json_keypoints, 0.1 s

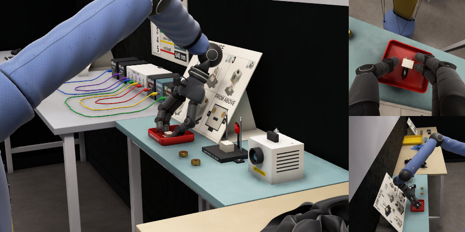R 671 253 31, -54 -5 -84, -32 94 15, 40, tips 0 -32 177, 15 30 178, -15 32 178. Base. Camera 170 -1401 525, 29 92 -25, 95 -31 -3
{"arm": {"points": [735.7, 258.6, 132.4, 680.6, 224.5, 27.1, 661.6, 280.9, 35.9], "thumb": [0.0, -31.7, 176.6], "index": [15.2, 30.4, 177.9], "middle": [-15.2, 31.5, 178.2]}, "base": [0.0, 0.0, 0.000]}

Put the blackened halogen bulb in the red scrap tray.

{"arm": {"points": [735.7, 258.6, 136.2, 680.8, 223.6, 30.7, 661.3, 281.7, 39.9], "thumb": [0.0, -32.9, 177.0], "index": [15.2, 30.8, 178.0], "middle": [-15.2, 31.4, 178.1]}, "base": [0.0, 0.1, 0.000]}
